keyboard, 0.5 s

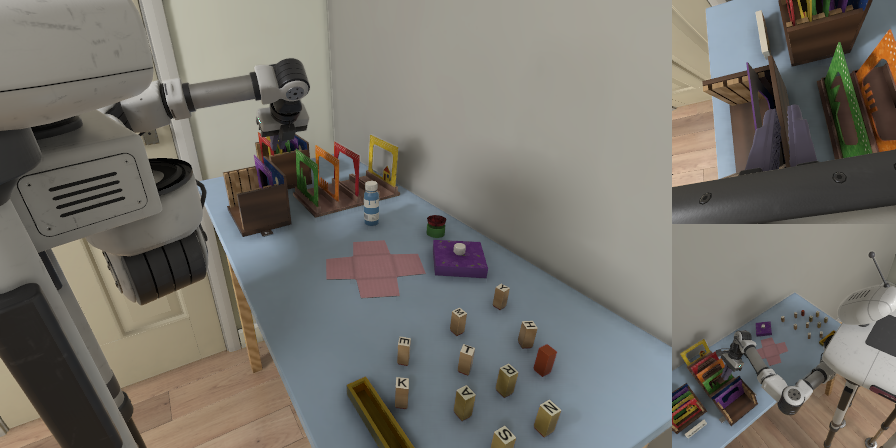R -162 293 965, -29 76 57, 90 1 44, 10. Base. Camera 491, -2 48 88, 100 5 0

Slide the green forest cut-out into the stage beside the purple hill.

> d68 f7 w24 k3 j1 z18
